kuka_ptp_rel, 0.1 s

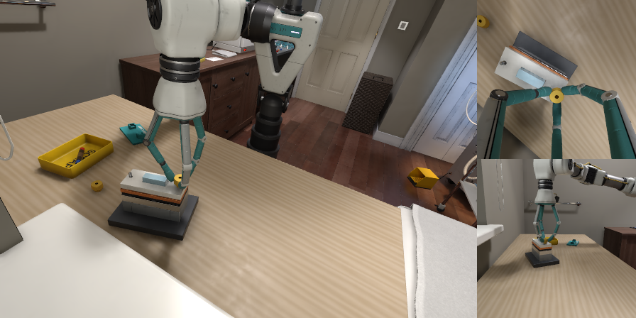R joints 110 15 -105 73 106 -83 -47, 711 -33 896, 0 0 -100, -23 97 0, 18, tips 0 -15 198, 14 8 199, -13 9 198. Torso joints 256. Base. Camera 1042 172 1214, -80 -22 -55, -35 93 14

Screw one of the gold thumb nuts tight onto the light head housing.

PTP_REL {A1 0.68, A2 -0.30, A3 -1.38, A4 -0.09, A5 1.09, A6 0.91, A7 11.11}
GRIP(3.9)
